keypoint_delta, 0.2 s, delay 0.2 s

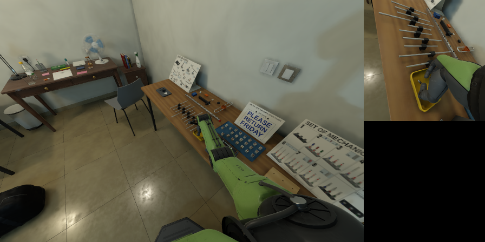R 127 716 577, -4 98 -18, 21 19 96, 8, tips 18 30 106, 18 63 108, 6 44 74, -10 41 66. Base. Head -17 45. Camera 737, 0 71 70, 100 0 0

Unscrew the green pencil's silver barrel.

R501427500495499496500501503t500500500i500500500m500500500r500500500 B500500500
